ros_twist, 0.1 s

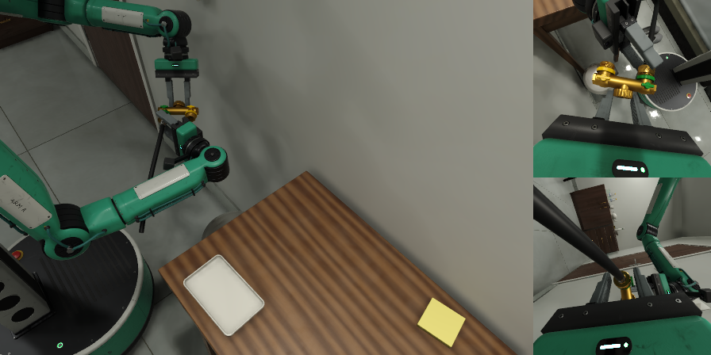R 475 -145 123, -12 99 5, 3 -4 100, 41. L 548 -113 123, -33 -39 -86, -79 61 3, 33. Camera 183 -947 891, 39 48 -78, 77 -63 0

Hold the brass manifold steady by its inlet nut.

right_twist: {linear: {x: 0.002, y: 0.001, z: -0.005}, angular: {x: -1.19, y: -1.53, z: -0.05}}
right_gripper: {position: 0.041}
left_twist: {linear: {x: 0.000, y: 0.000, z: 0.000}, angular: {x: 0.00, y: 0.00, z: 0.00}}
left_gripper: {position: 0.017}
